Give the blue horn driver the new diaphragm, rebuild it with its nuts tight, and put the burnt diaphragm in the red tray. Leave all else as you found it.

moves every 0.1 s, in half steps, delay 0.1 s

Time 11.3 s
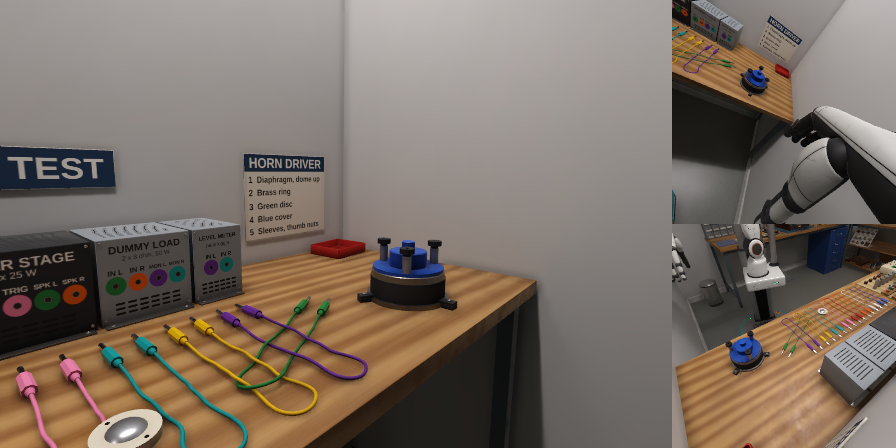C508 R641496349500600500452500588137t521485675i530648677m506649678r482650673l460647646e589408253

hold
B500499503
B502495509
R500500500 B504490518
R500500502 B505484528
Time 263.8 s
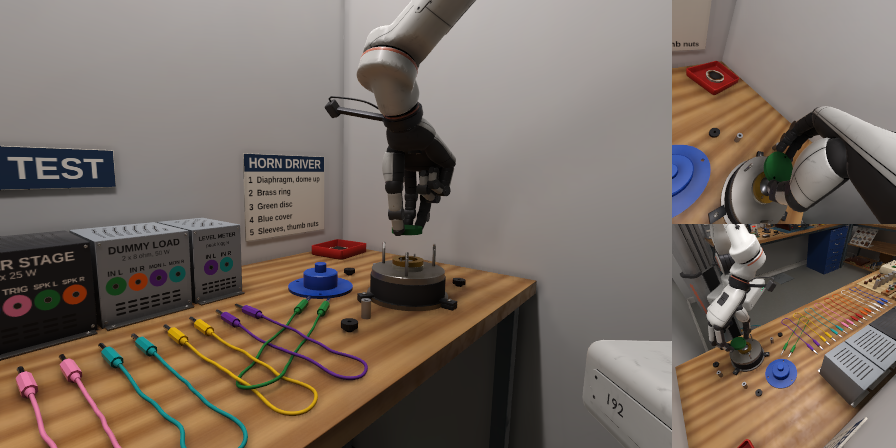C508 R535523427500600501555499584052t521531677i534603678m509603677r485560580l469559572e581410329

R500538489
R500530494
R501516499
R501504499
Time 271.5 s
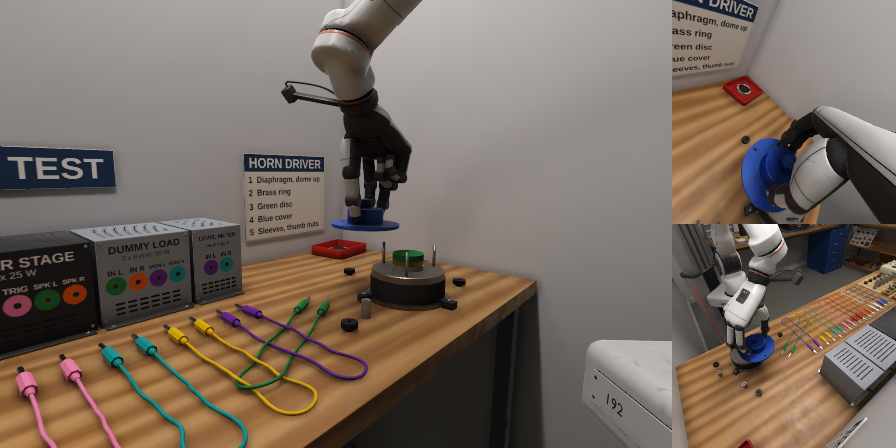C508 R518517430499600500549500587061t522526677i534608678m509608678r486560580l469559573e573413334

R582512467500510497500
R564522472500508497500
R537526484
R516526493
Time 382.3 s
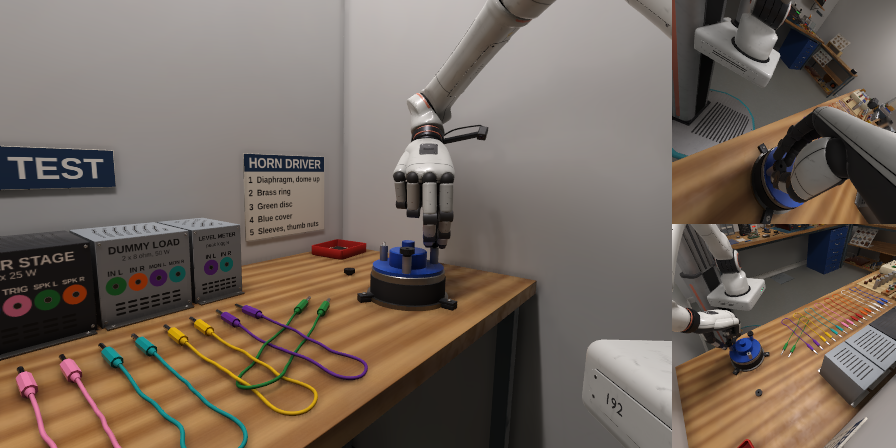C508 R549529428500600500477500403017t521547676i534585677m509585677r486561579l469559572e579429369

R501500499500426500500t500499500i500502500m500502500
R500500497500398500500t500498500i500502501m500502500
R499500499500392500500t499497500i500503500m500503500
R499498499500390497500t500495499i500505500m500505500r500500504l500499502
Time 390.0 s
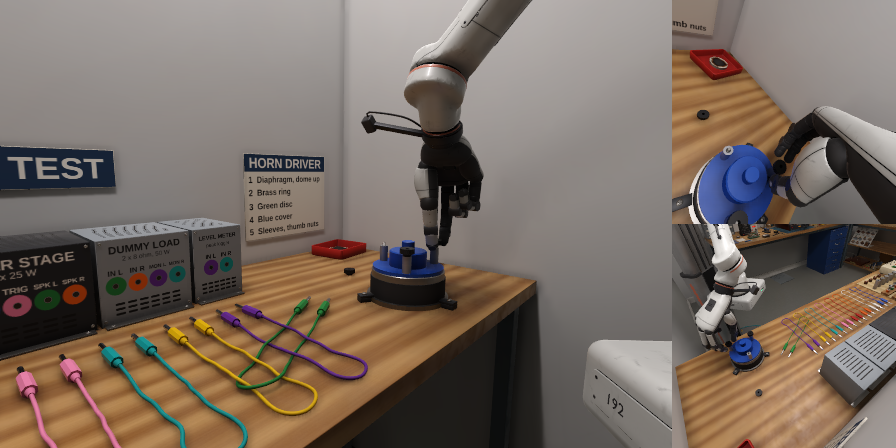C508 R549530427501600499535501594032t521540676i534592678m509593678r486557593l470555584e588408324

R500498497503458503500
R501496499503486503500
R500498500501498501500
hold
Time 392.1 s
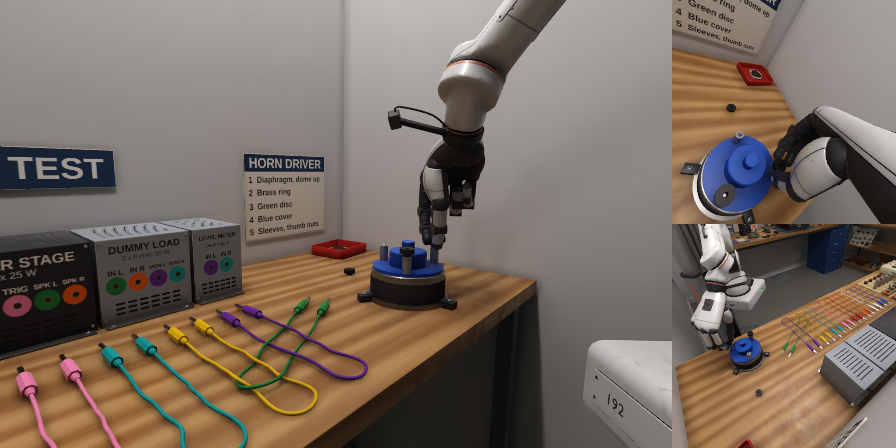C508 R549530427500600499512500599017t522548676i534586677m509585677r486559581l469558573e592408320

R500498503501586499500r499502499
R500498503500594497500
R501498504499602499500
R503498503499608499500m500497499
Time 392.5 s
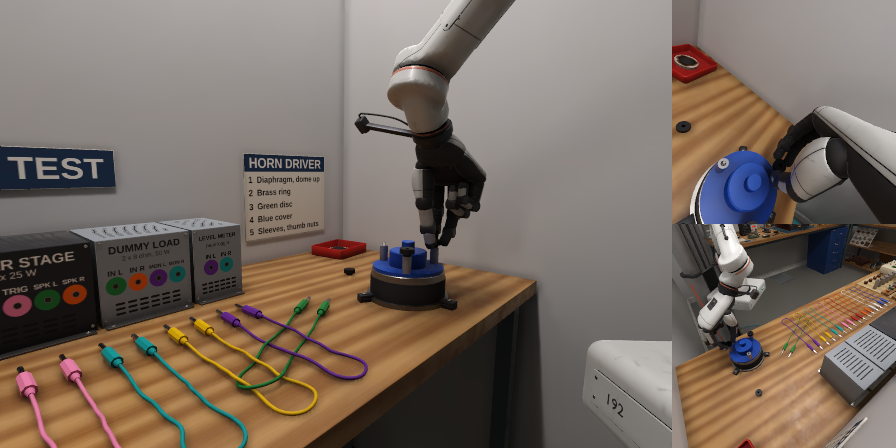C508 R548530427499600500568500573017t521547676i534586677m509585676r485561580l469559572e582410330

R501498501499610499500
R501498501499612499500
R504498502499610499500t503513496
R506500500497610500500t503515496i499495498m500495498
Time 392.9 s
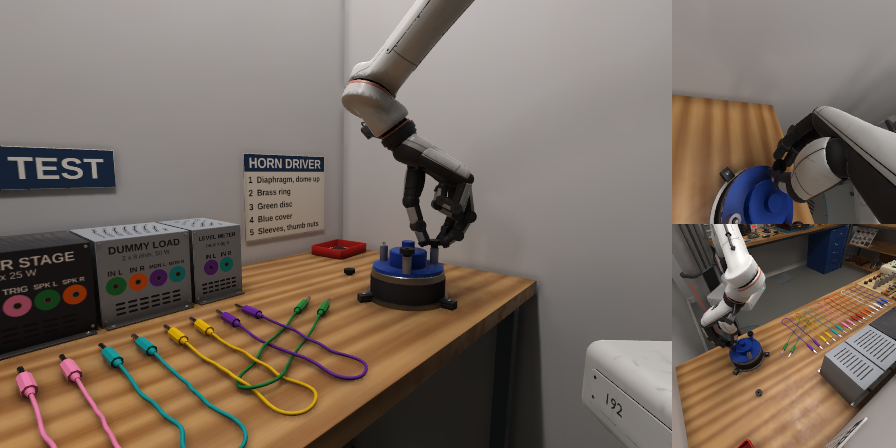C508 R548530427499600501600501499017t520547676i534585677m509585677r485561580l469559572e570419348

R504500499497612500500
R504498499497610500500i499495499
R504498499499610501500
R504498496500612500500
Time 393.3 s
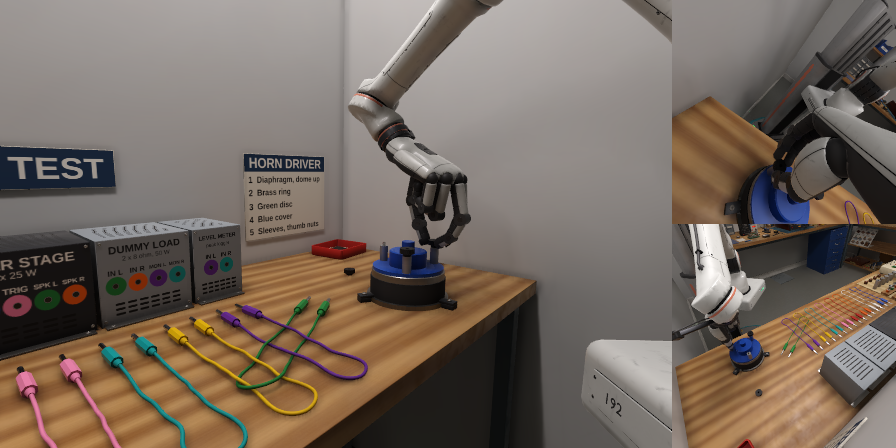C508 R548530427500600500574500433017t520547676i534585677m509585677r485561580l469559572e568429364

R504498496499610501500
R504498496500608503500
R503498497500572503500
R502498496500530503500t505515496
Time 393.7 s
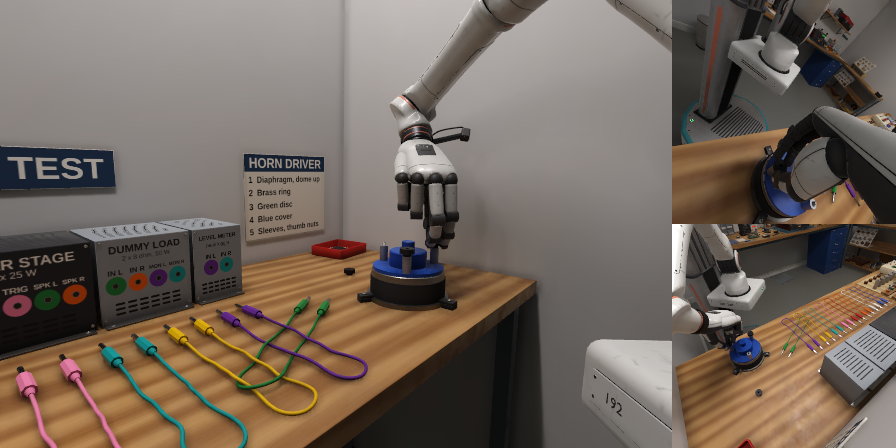C508 R548530428501600500491500400017t520547676i534585678m509585677r485561580l469559572e576430370

R502498496
hold
Rt503513497m500496499
Rt501505499i499498500m500498500
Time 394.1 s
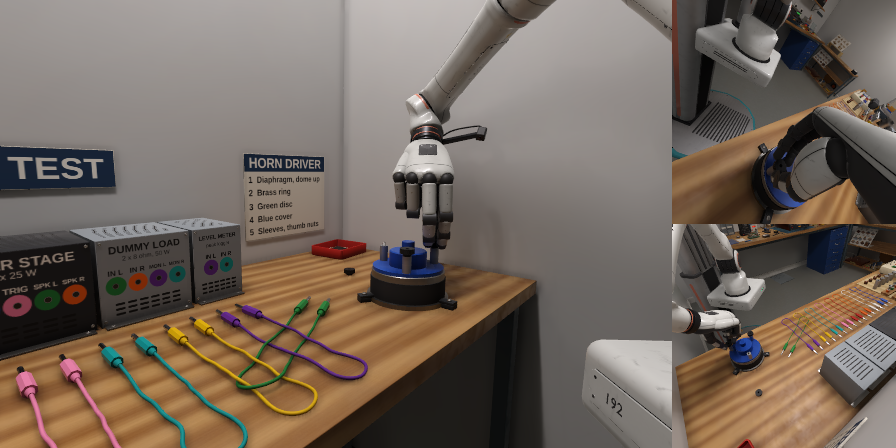C508 R548530428500600500478500403017t521547676i534585678m509585677r485561580l469559572e578429369

R502500496500496500500t500499500i500501500m500501500
R502500496500462500500
R502500496500420500500t500499500i500502500m500502500
R500500497500396500500t500499500i500503500m500503500
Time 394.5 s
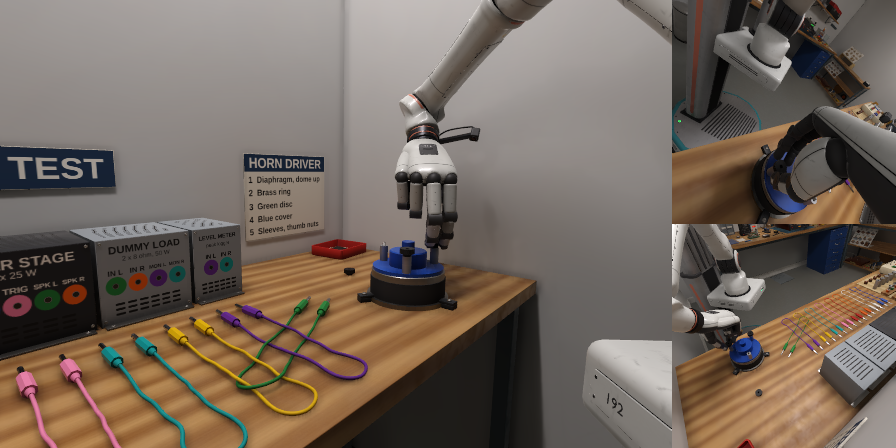C508 R549530427500600500489500401020t521545677i534586678m509586677r485561580l469559572e577430369

R499500499499392499500t500496500i500505500m500505500r500500501l500500501
R497498497500390497500t500495499i500505500r500500504l500499502
R499498499500388497500m500503500r500499506l501497507
R499498499500388497500t500498500m500502501r501495507l501498504
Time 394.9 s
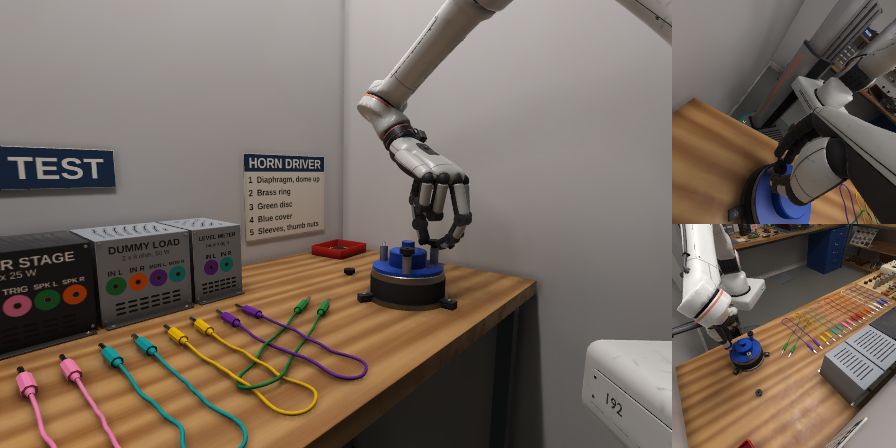C508 R549530427498600500572501430030t521540676i534592678m509591677r485561582l468559574e569429364

R499498499500390497500r500497508l501498507
R500496497501388499500r500499506l501499506
R500496497501390499500t500501500r500501504l501499506
R500496497501392499500r500500503l501500502
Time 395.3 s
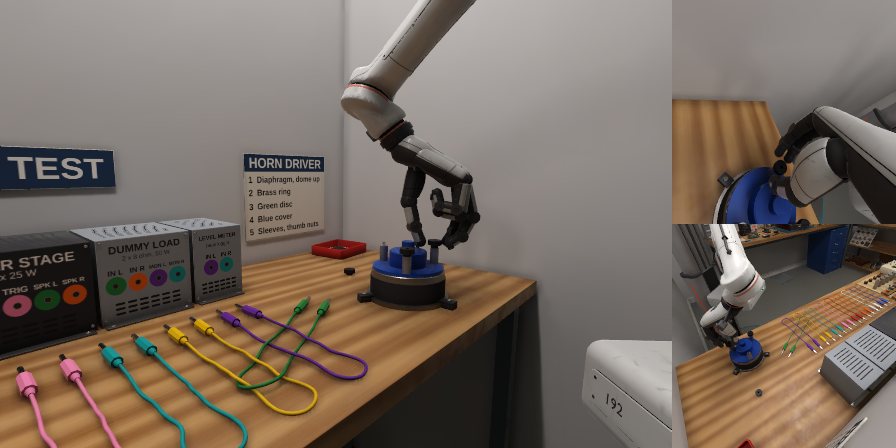C508 R549530427499600499600501507033t521539677i534593678m509593678r486558592l469556583e569419349

R500496497503390500500l501500501
R499496496501394501500
R499496496501396501500
R499498496501404501500
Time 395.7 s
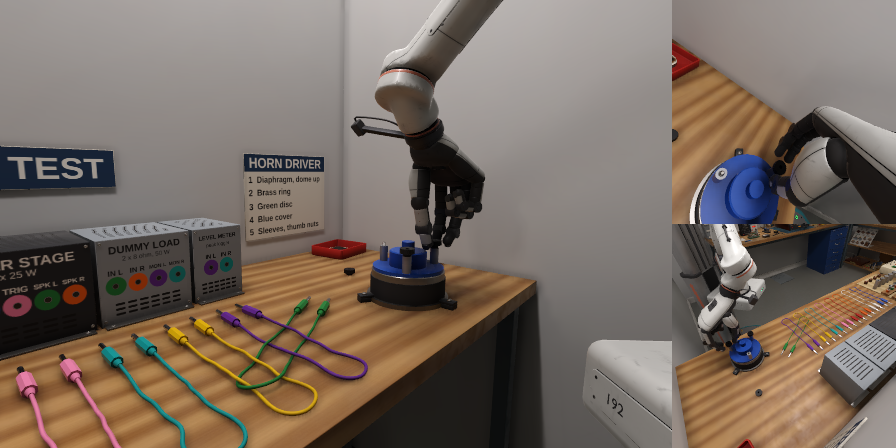C508 R549530428501600498563501577032t521540677i534593678m509593678r486557594l470556584e581411332

R502498496503418503500
R500498497503424503500
R500496497501446501500
R501496499501476501500
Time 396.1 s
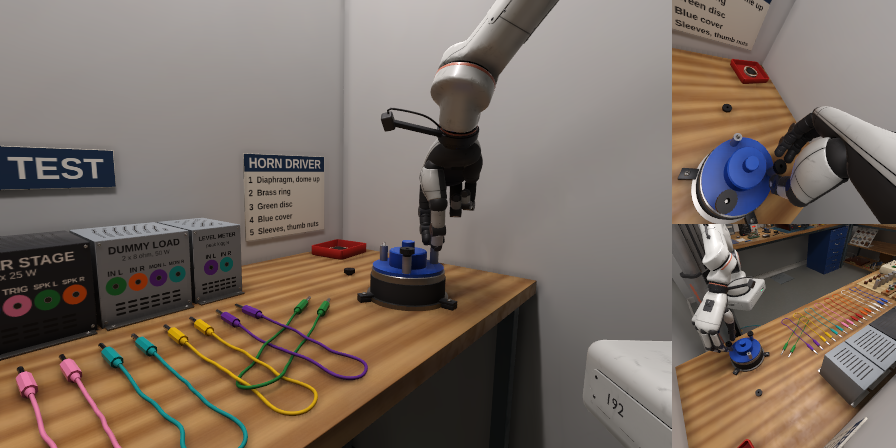C508 R549530427501600499508501600032t521540677i534593678m509593678r486557594l470556584e591408321

hold
hold
Rm500499500
Rt500506500i500495500m500495500
Rt500510500m500495500
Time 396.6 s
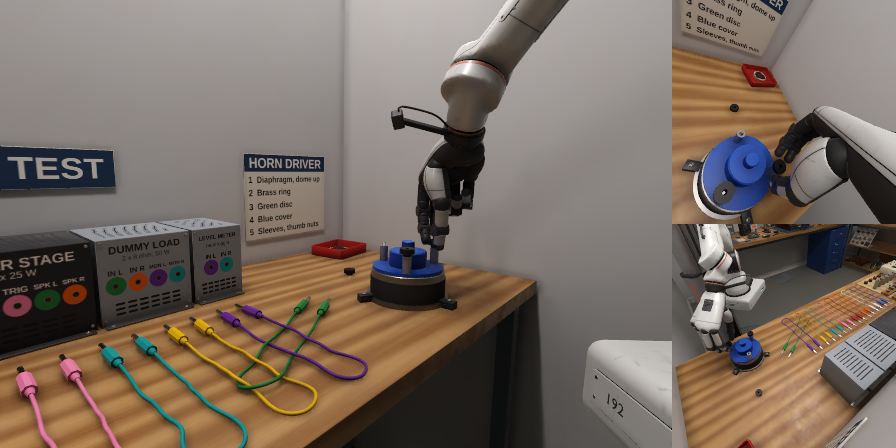C508 R549530427501600500502500600032t521540677i534593678m509593678r486557594l470556584e592408319

Rt500505500i500495500m500495500
Rt500499500i500495500m500495500
Rt500501500i501500500m500499500
Rt501508498i500498499m500498499r500500499l500500499
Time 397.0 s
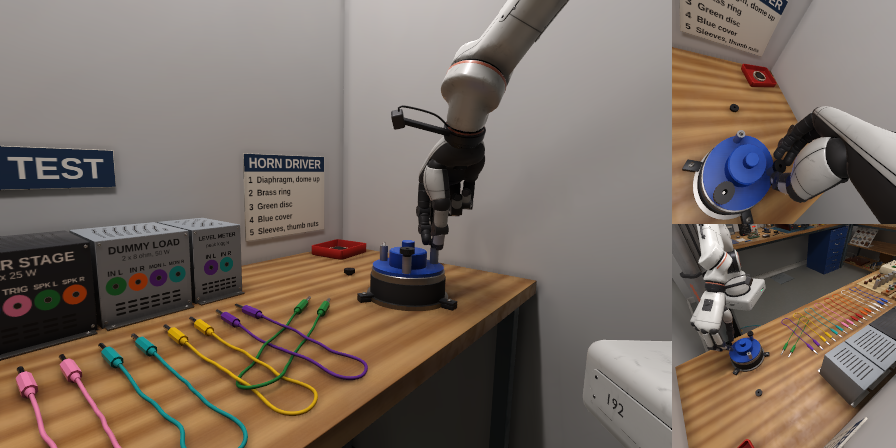C508 R549530427500600500503500600021t521545677i534587678m509587678r486557594l470556584e593408319

Rt501514496i499496498m500497497r500500496l500500496
Rt501516495i498494498m500494497l501500496
Rr500500496l501501496
Rr500500496l501501496
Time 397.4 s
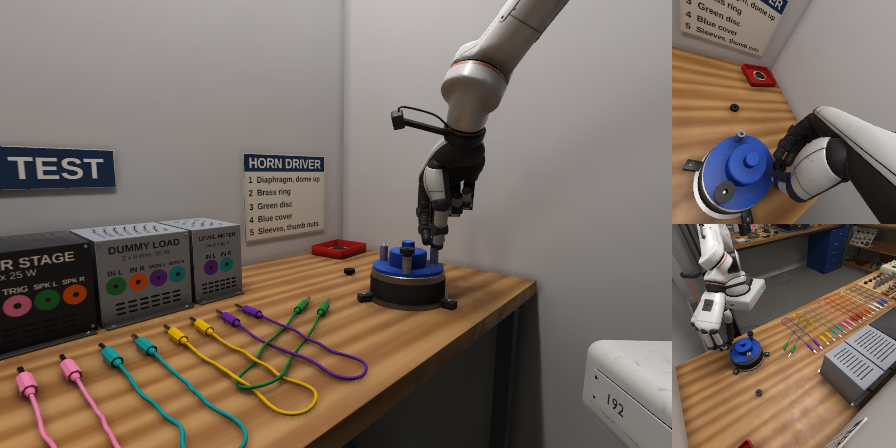C508 R549530427500600500503500600018t521547676i534586677m509585677r486557590l470556581e593408319

Ri499494498r500501496
Rr500501496l500501497
R499498501500520500500r500501496l500501497
R499498501500550500500
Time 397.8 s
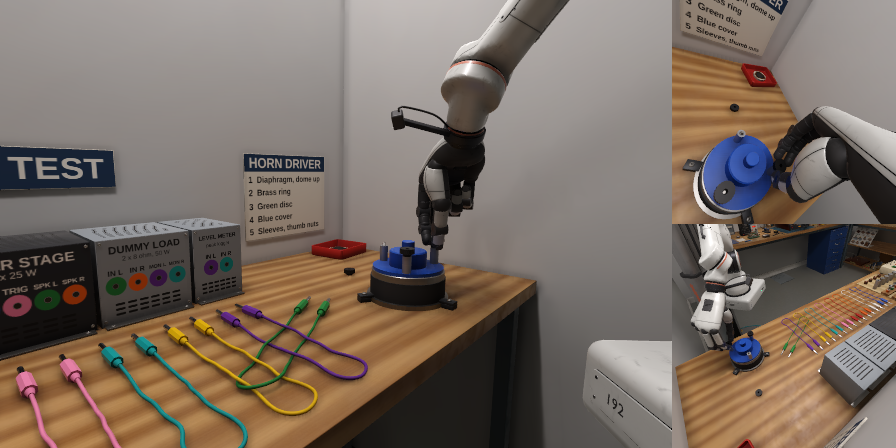C508 R549530427500600500503500600017t521547676i533586677m509585677r486558586l470557577e593408319

R499498501501568499500r500501496l500501497
R501498501501580499500
R501498501501590499500
R500498503500600497500r499502498l500501499
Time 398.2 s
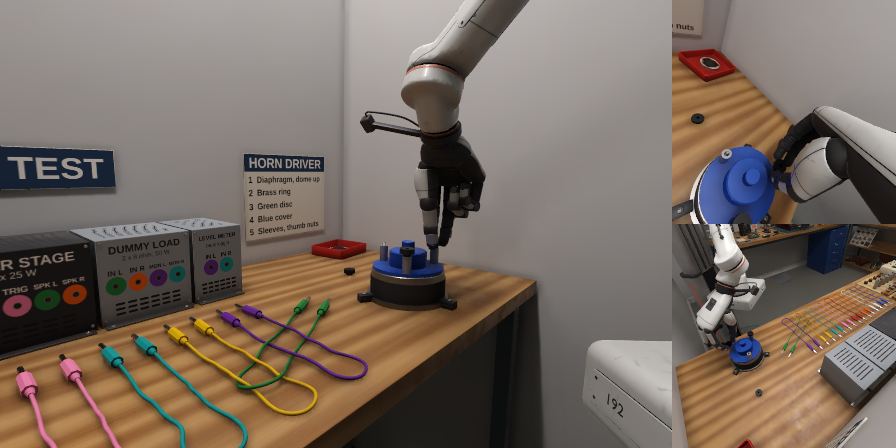C508 R549530427499600500555500583017t521547676i533586677m509585677r486559581l469558573e587409325

R501498501499606499500
R501498501499608499500
R503498500499610499500
R503500500499612499500
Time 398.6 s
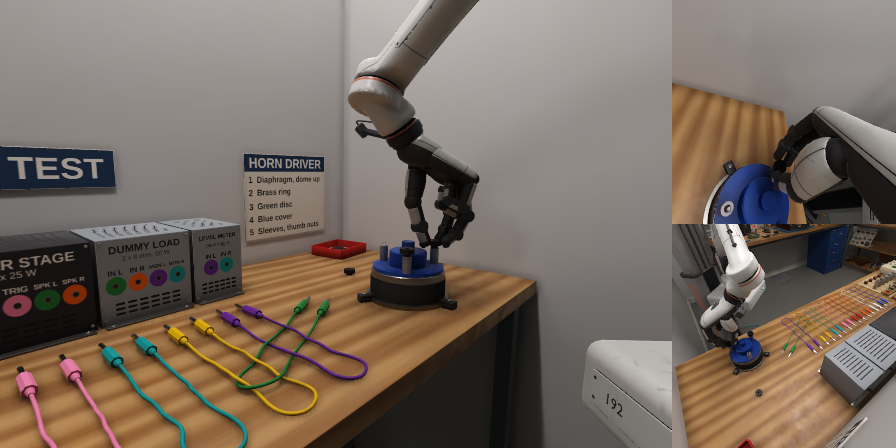C508 R548530427499600501596500529017t520547676i533585677m509585677r486560579l469559572e574415341

R503498500497612500500
R504498499497612500500
R504500499497610500500t504515496r500501500
R503498497499610501500
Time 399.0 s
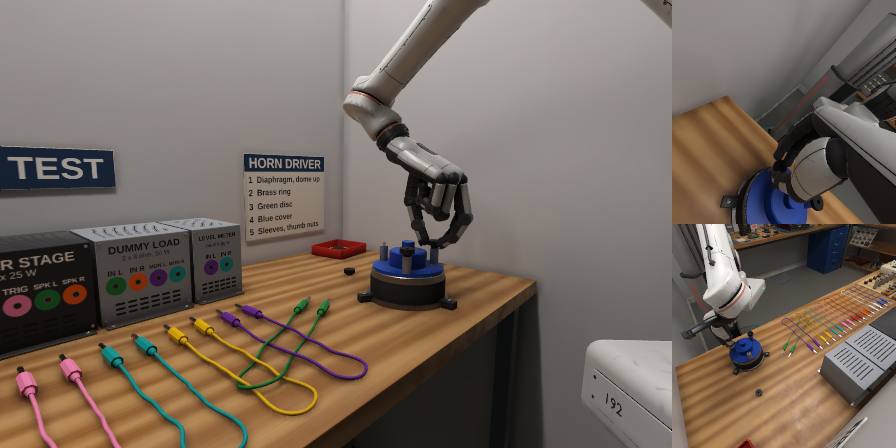C508 R548530427500600501579500439017t520547676i533585677m509585677r486560579l469559572e567426359

R503498497500608503500
R503498497500612503500
R503498497499610501500
R503498497500590503500
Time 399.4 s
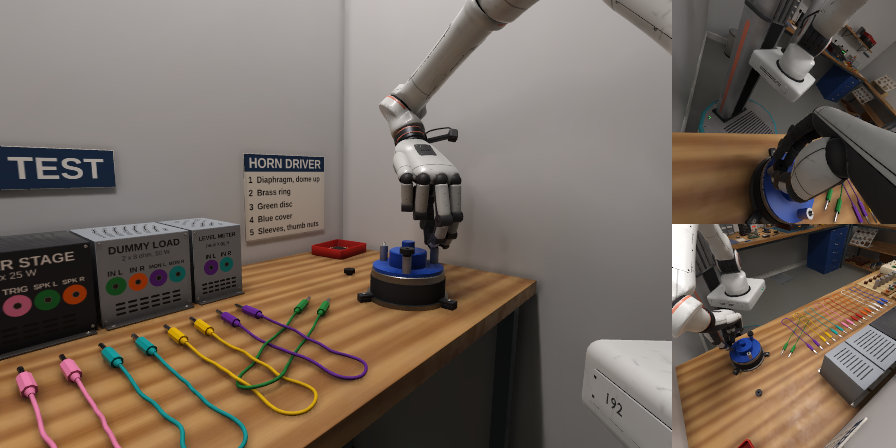C508 R548530428501600501508500400017t521547676i533585677m509585677r486561580l469559572e573431369

R502498496500546503500
R502498496
hold
hold
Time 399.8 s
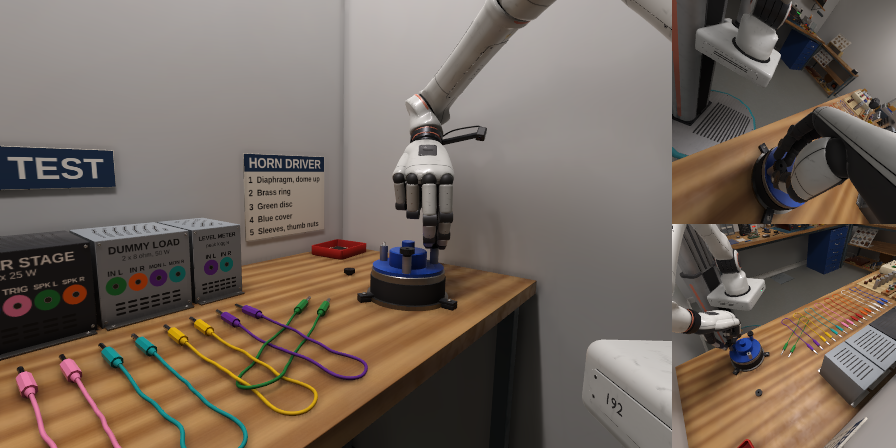C508 R549530428501600500478500403017t521547676i533585677m509585677r486561580l469559572e578429369

Rt502508498i500497499m500497499
R502498496500492500500t500501500i500499500m500499500
R502498496500454500500t500499500i500501500m500501500
R500500497500412500500t500499500i500502500m500502500
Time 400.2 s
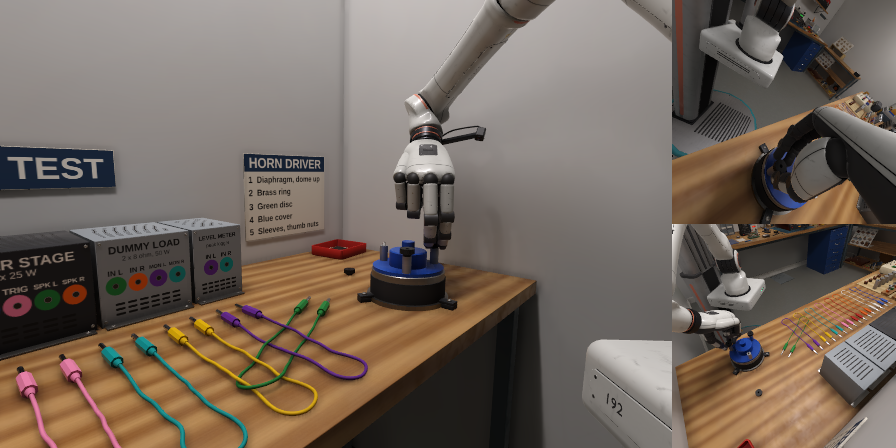C508 R549530428500600500485500401019t520546677i534586677m509586677r486561580l469559572e578429369

R500500497500394500500t501499500i500503500m500503500
R499500499499390499500t500498500i500503500m500503500
R499498499500390497500t500495499i500504500m500505500r500498503l500499502
R497498497500390497500t500495499r500499505l501497507
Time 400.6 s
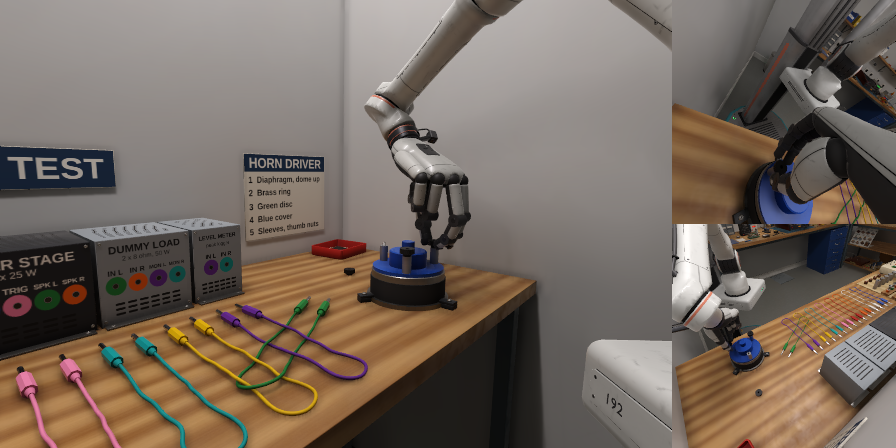C508 R549530428498600500560501420025t521543677i534589677m509589677r486561580l469559572e570430366

R500496497500392497500t500497500i500503501r500496507l501498505
R501498499500390497500r500498508l502497505
R499496499501390499500r500499507l501498504
R497496497501390499500m500501500l501498504
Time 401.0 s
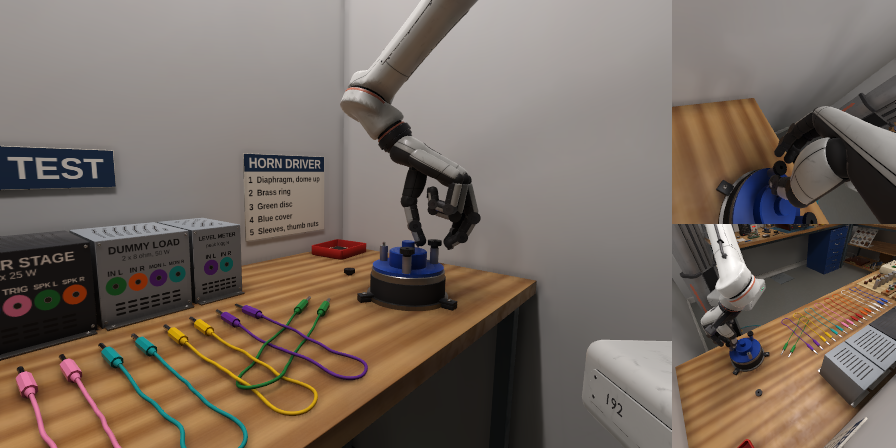C508 R549530427499600499598500480032t521539676i534593678m509592677r486557588l469556579e568422353

R499496496503392500500r500500503
R500498497501392501500r500500502l500500502
R500498497501394501500l500501502
R500498497501400501500
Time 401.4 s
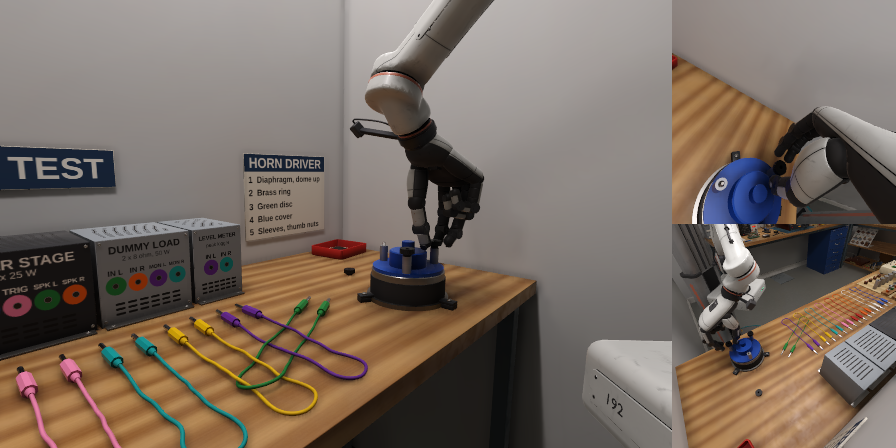C508 R549530428501600498574501567033t521539676i534593678m509593677r486557593l470555583e578412335

R500496494503410503500
R500496494503426503500
R500498497503432503500
R500498500501450501500
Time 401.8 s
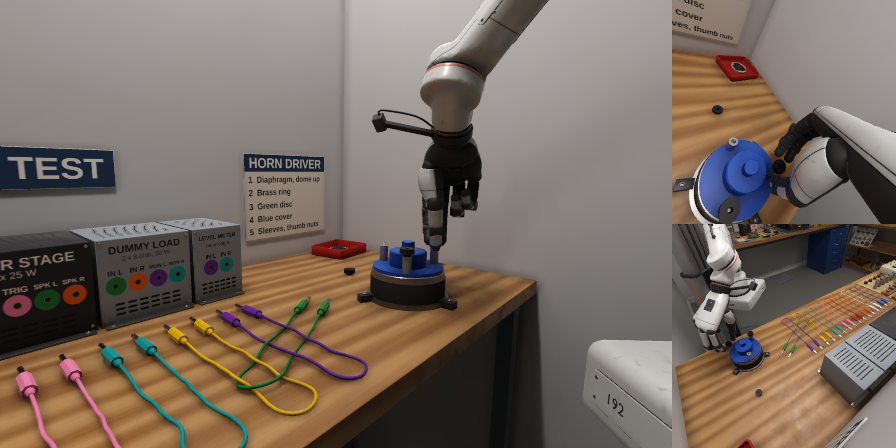C508 R549530427501600499518501598033t521539676i534593678m509593677r486557593l470555584e590408322

R500496500501480501500
hold
hold
R501500499500500503500i500499500
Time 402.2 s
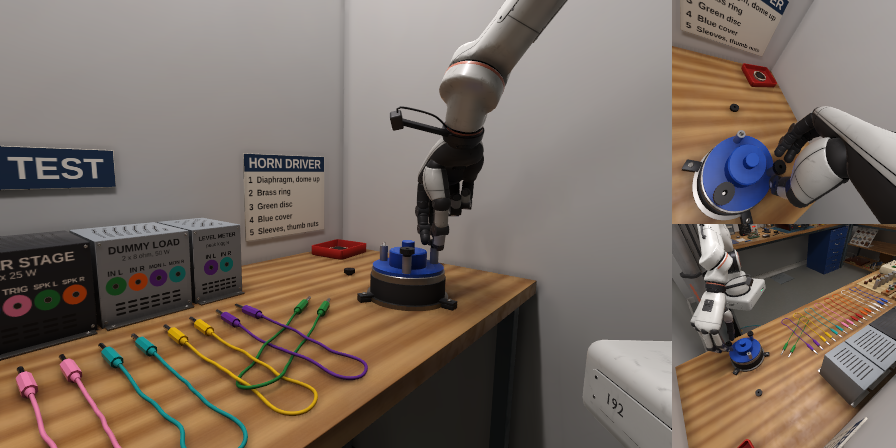C508 R549530427501600500502500600033t521539676i534593678m509593677r486557593l470555584e592408319

Rt500506500i500494500m500495500
Rt500511500m500490500
Rt500505500i500494500m500495500
Rt500499500i500495500m500495500
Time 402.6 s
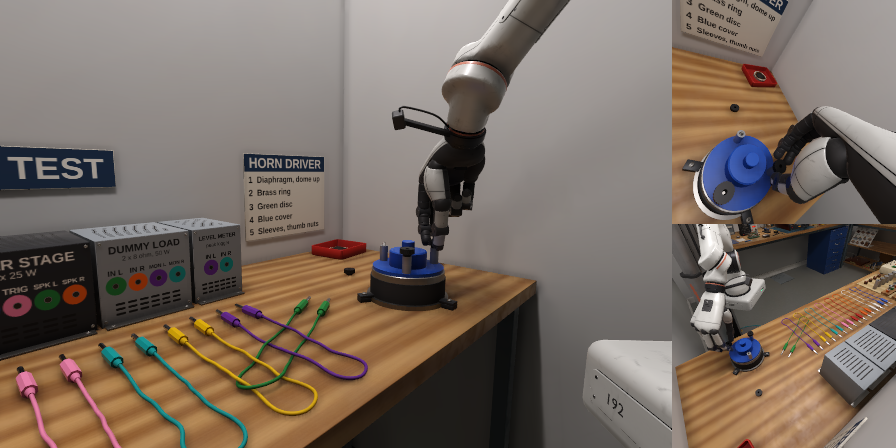C508 R549530427500600500502500600021t521545677i534587678m509586678r486557593l470555584e592408319

Rt501504498i500498499m500500499
Rt501510497i499497498m500497498r500500496l501501497
Rt501512497i499497498l501501496
Rt501507499i499498500m500499500r500500496
Rt501507499i499497500m500498500r500500496l501501496
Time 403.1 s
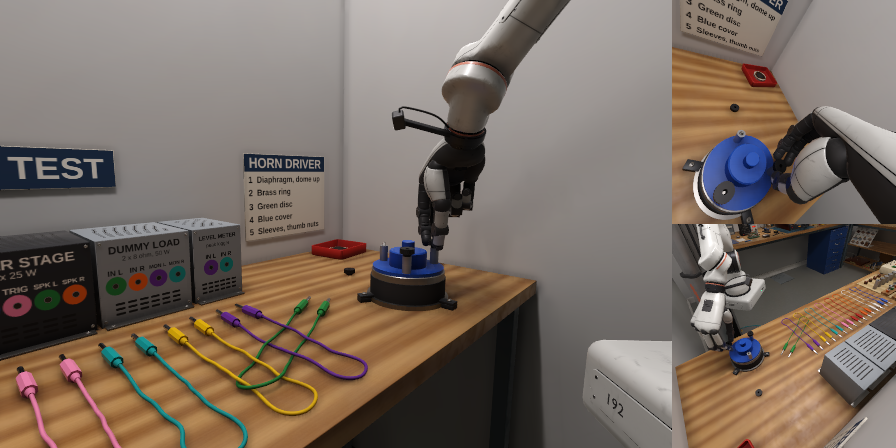C508 R549530427500600500502500600019t521546676i534586678m509585677r486557590l470556582e592408319

Rt501509498i499496499r500500496
R500498500t501511497i499495498m499496499r500501496l500501497
Rt501512497i499494498m499496498r500501496l500501497
R500498500500520500500t501514496m500496498r499501496l500501497
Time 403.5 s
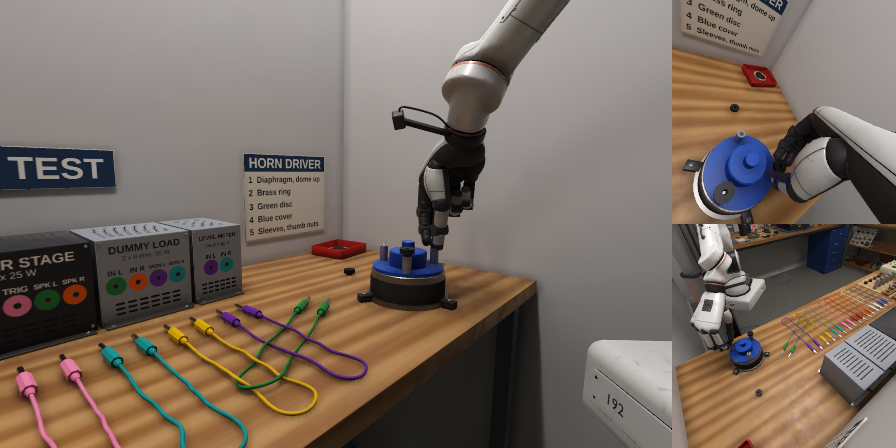C508 R549530427500600500502500600019t521546676i533586678m509585677r486557586l470557578e593408319

R500498500500550500500i499494498m500496498r499501496l500501497
R500498500501568499500t502515496i499492498m500495498l500501497
R499498501500580497500r500502498
R500498503500592497500i499493498
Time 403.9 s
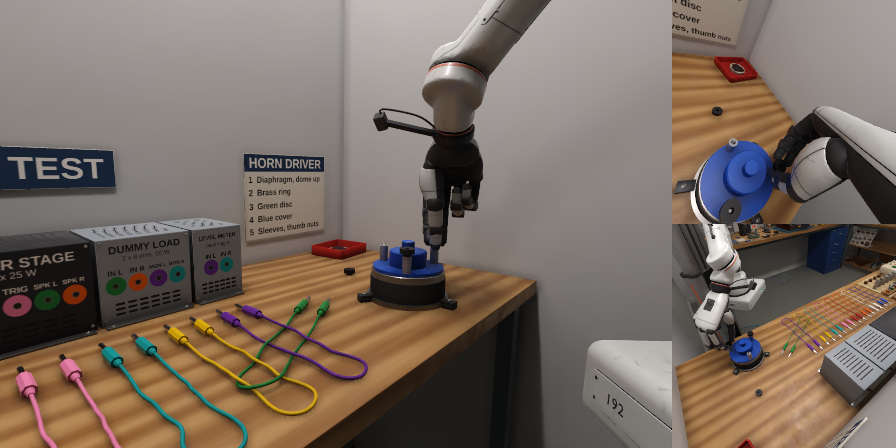C508 R549530427499600500526501597017t520547676i533585678m509585677r486559581l469559574e589408323

R501498501500598497500
R501498501499604499500r499502499
R501500501499610499500
R503500500499610499500
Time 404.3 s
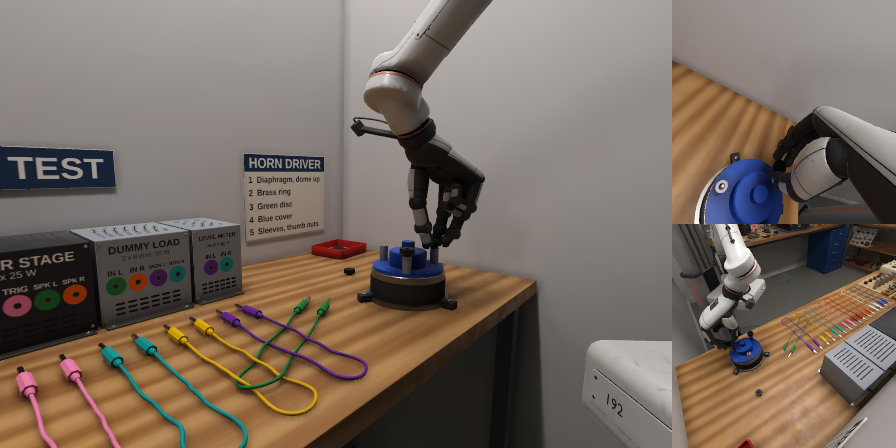C508 R548530427499600501583500556017t520546677i534584678m509584677r486560580l469559572e577413337

R503500500499610499500
R503500500497610500500
R501500499497612500500
R503498497499608501500
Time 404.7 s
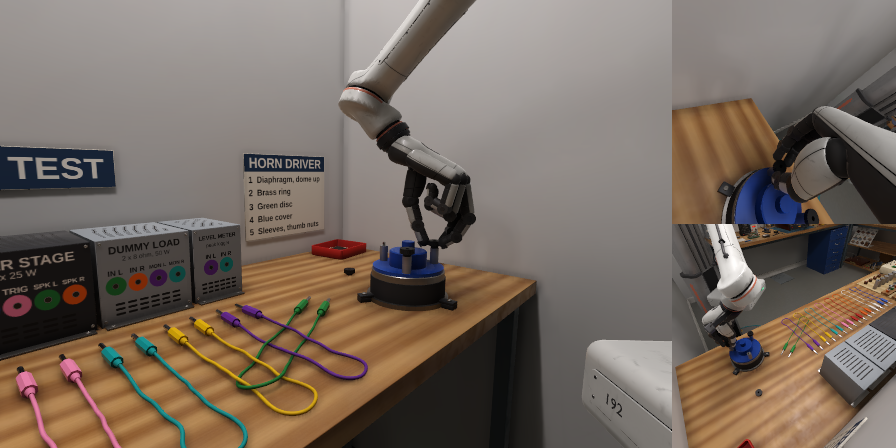C508 R548530427500600501594500466017t519546676i534584678m509584677r485561580l469559572e567423355

R503500497499612501500t505515496
R503500497499612501500
R503498497499608501500
R503498497500610503500
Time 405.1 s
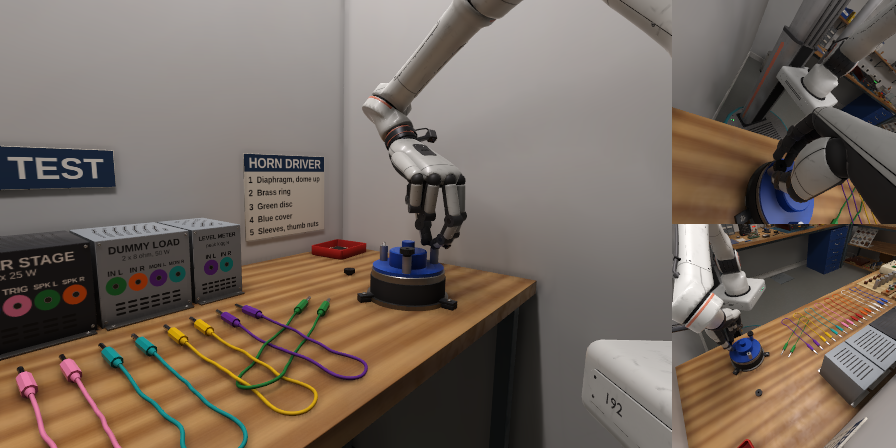C508 R548530428501600501547500412017t520547676i534584678m509585677r485561580l469559572e570431368

R503498497500592503500
R503498497500544506500
hold
R502498496500502503500
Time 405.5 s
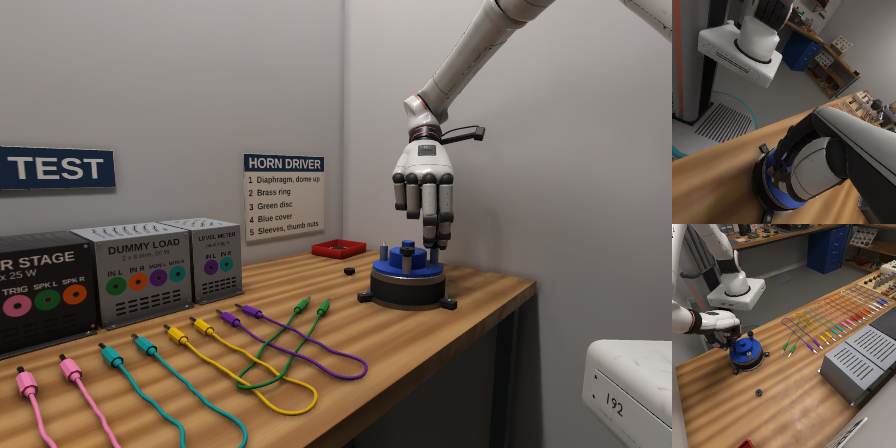C508 R549530428501600500478500402017t520547676i534585678m509585677r485561580l469559572e578429369

Rt504510497i499495498m500497499
Rt504512497
Rt502507498i499497499m500498499
R500500497500498500500t500501500i500499500m500499500
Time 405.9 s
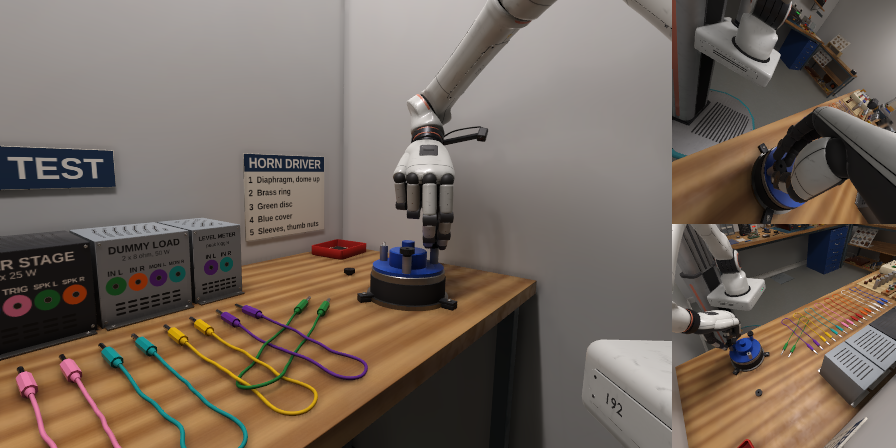C508 R549530428500600500477500403017t520547676i534585678m509585677r485561580l469559572e579429369

R500500497500478500500t500499500i500501500m500501500
R500500497500436500500t500499500i500501500m500502500
R500500497500402500500t500499500i500502500m500503500
R499500499501390499500t500498500i500503500m500503500
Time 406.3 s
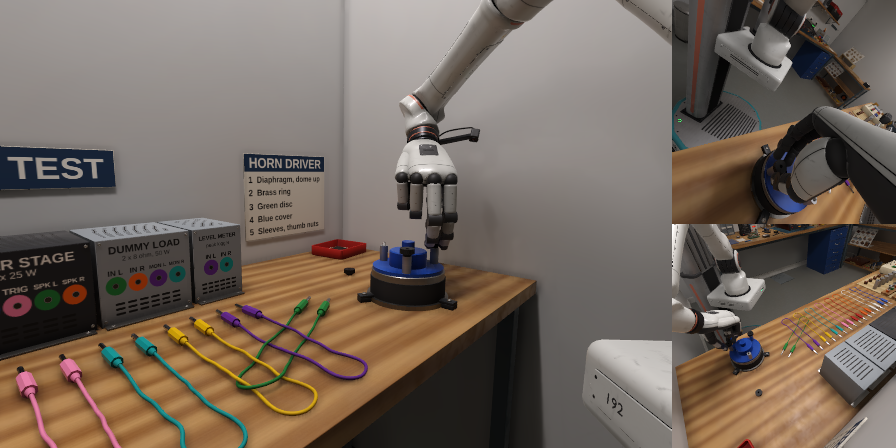C508 R549530427499600500499500400021t520544677i534586678m509586677r485561580l469559572e576430369

R499498499500388497500t500495500i500506500m500505500r500499502l500499502
R500498497500388497500t501496500r500497508l501497508
R500498497500388497500i500504500m500503501r500498505l500499506
R499496499500390497500r501496506l501499503
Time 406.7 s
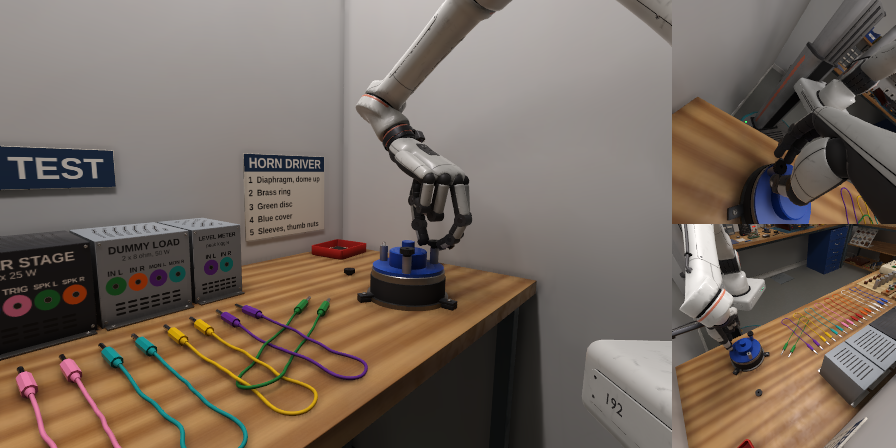C508 R549530427498600500573501432030t520540677i534591678m509591677r485560583l469557575e568428363

R499496499501390499500r501497505l501498504
R499498499501388499500
R499496496501390499500r500500503l501500505
R499498496501388499500r499501502l501500502
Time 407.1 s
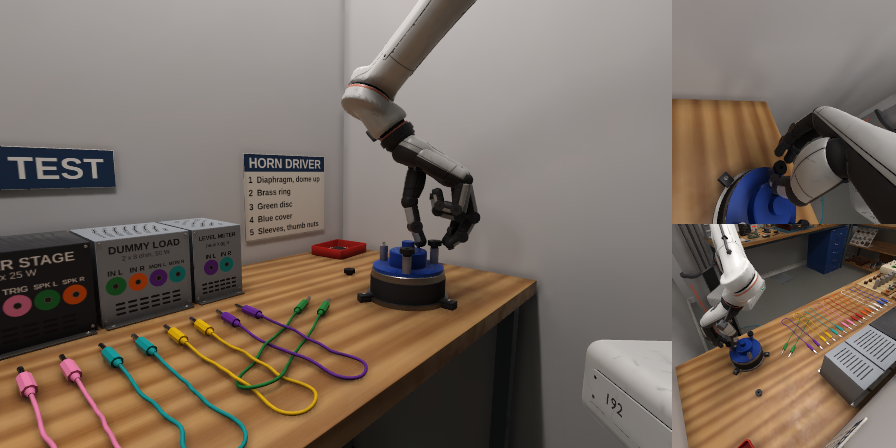C508 R549530428499600499600501509032t521540677i534593678m509593678r486556590l470555582e570418347

R500498497503394500500r499501502l500500502
R499498496501396501500r500501502l500500501
R500498494501402501500
R502498496503416503500
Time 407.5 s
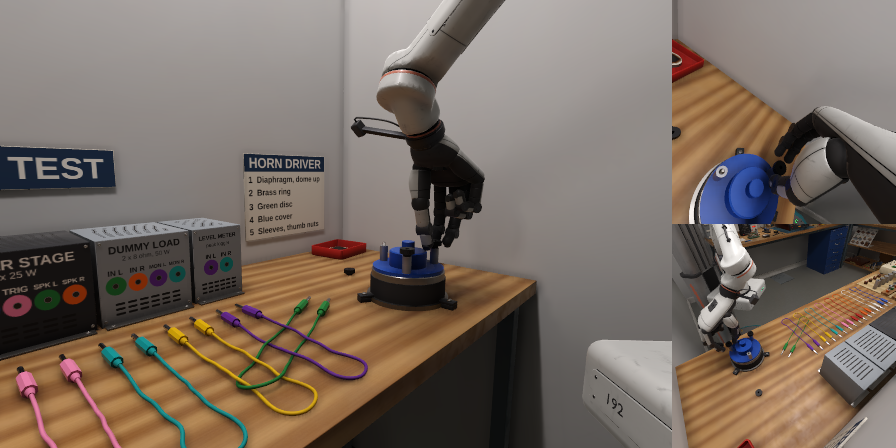C508 R549530428501600499569500573032t521540677i534593678m509593678r486557593l470555584e583410330

R500498497501428504500
R500498497500438503500
R499496499503462503500
R500496500503488503500
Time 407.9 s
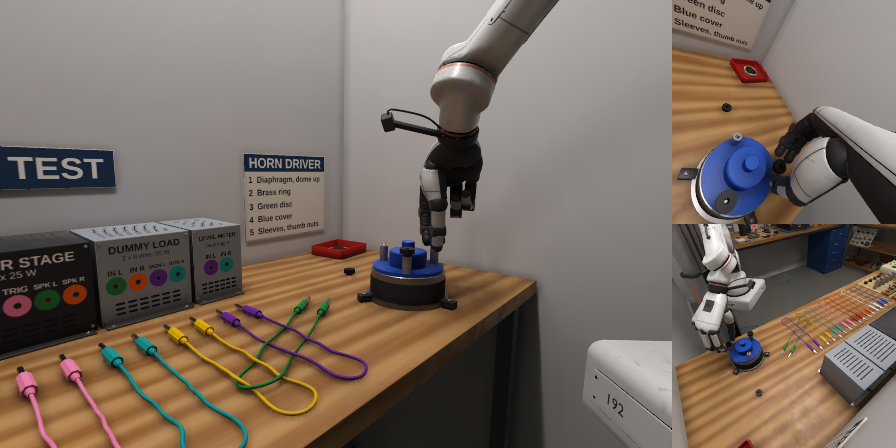C508 R549530427501600499508501600032t521540677i534593678m509593678r486557594l470555585e592408320

hold
hold
hold
hold
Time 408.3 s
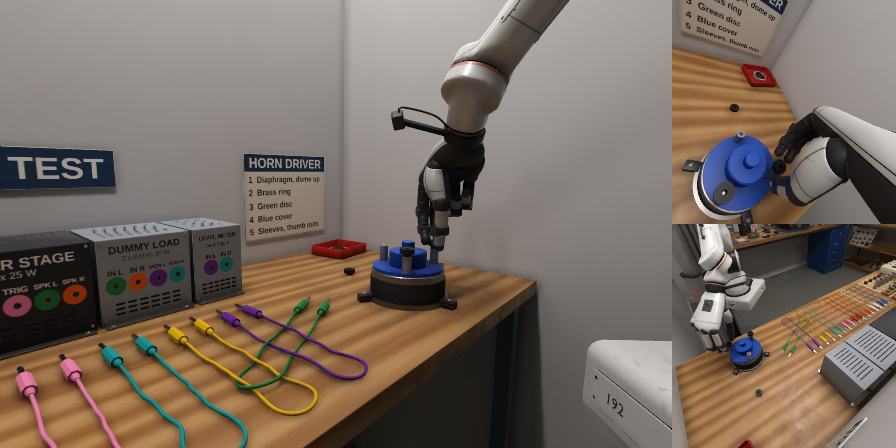C508 R549530427500600500502500600032t521540677i534593678m509593678r486557594l470555585e592408319

Rt500506500i500495500m500494500
Ri500490500
Rt500505500i500495500m500494500
Rt500500499i500495500m500495500
Rt500504499i499499500m500498499
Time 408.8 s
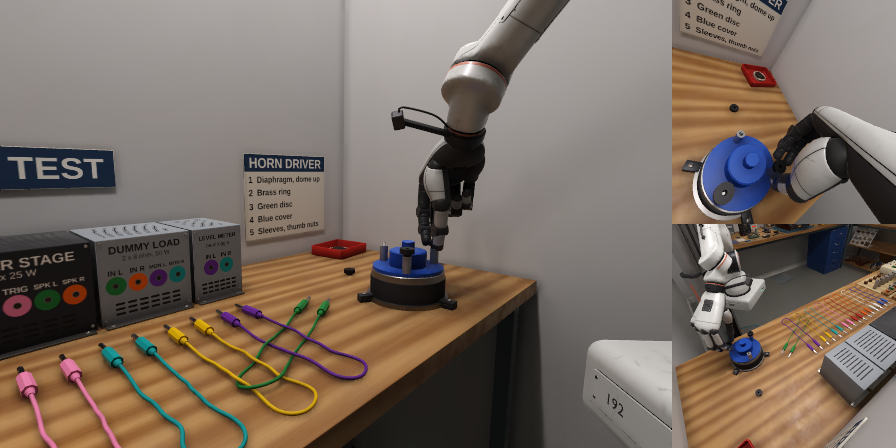C508 R549530427500600500503500600022t521544677i534586678m509587678r486557594l470555585e592408319

Rt501510498i499497499m500497498r500501496l501501497
Rt501516496i499495498m500495497r500500496l501501496
Rr500500496
Rt501515496i499493498m500494498r500500496l501501496
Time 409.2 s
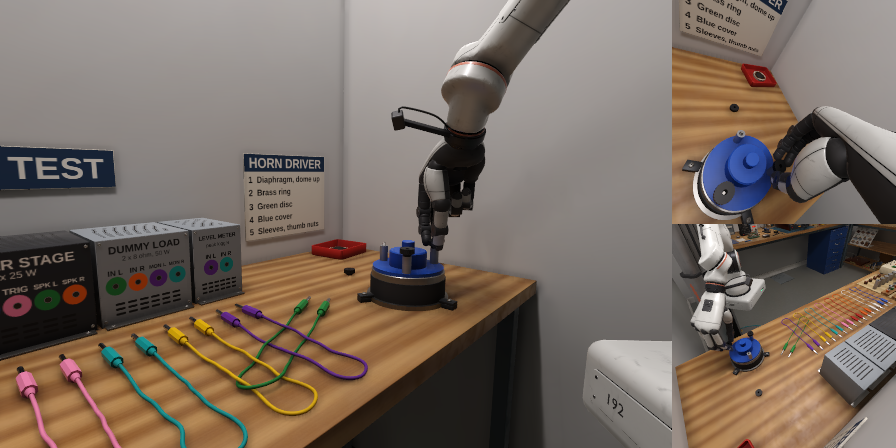C508 R549530427500600500503500600017t521546676i534585678m509585677r486557590l470556581e592408319

R500498500500498500500r499500496
Rr499501496l500501497
Rr500501496l500500497
R500498500500518500500t502515496r500501496l500501497
